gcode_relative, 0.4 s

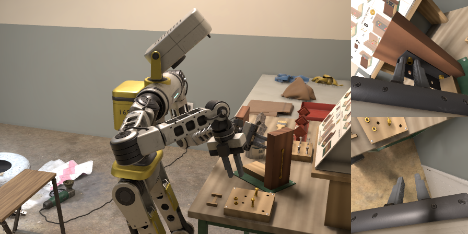R 385 -360 1053, 30 -1 -95, 93 -23 30, 24. L 484 44 987, 93 -31 -18, -28 -32 -90, 18. Base. Camera 477 -1584 1667, -21 92 -33, 97 22 0

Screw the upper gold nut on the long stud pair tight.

T2 G91 G1 X-0.1 Y0.5 Z-0.7 A10.8 B-9.5 C-1.0 S8.9
